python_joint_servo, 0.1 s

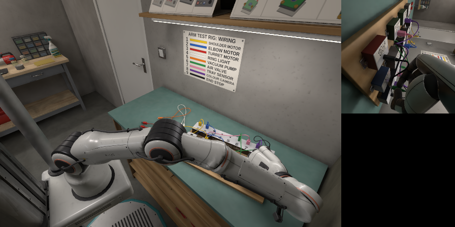R joints 45 65 56 34 103 136, 742 -325 79, 84 20 -50, -21 98 2, 0, tips 25 56 154, 26 81 156, 9 64 89, -14 61 80, -31 60 72. Torso joints 579. Base. Camera 162 -526 731, 39 70 -60, 85 -53 -7
arm.servo_j([0.786, 1.136, 0.969, 0.591, 1.805, 2.379])
arm.gripper.move(0.000)
arm.move_thumb(0.025, 0.056, 0.154)
arm.move_index(0.026, 0.081, 0.156)
arm.move_middle(0.009, 0.064, 0.089)
arm.move_ring(-0.014, 0.061, 0.080)
arm.move_little(-0.031, 0.060, 0.072)
torso.move(0.579)
base.move(0.000, 0.000, 0.000)

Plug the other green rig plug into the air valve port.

arm.servo_j([0.786, 1.140, 0.967, 0.592, 1.804, 2.377])
arm.move_thumb(0.028, 0.076, 0.144)
arm.move_index(0.030, 0.061, 0.145)
arm.move_ring(-0.014, 0.061, 0.079)
arm.move_little(-0.031, 0.060, 0.073)
